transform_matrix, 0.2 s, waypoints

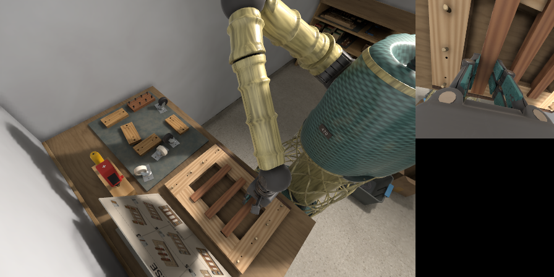R 532 122 932, 0 0 -100, 42 -91 0, 29. Base. Camera 821 259 1652, -25 -52 -81, -94 33 8
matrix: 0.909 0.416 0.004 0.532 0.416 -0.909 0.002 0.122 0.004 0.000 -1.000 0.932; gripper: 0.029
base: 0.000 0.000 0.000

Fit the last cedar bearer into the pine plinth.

matrix: 0.909 0.417 0.007 0.531 0.417 -0.909 0.003 0.121 0.007 0.000 -1.000 0.925; gripper: 0.000
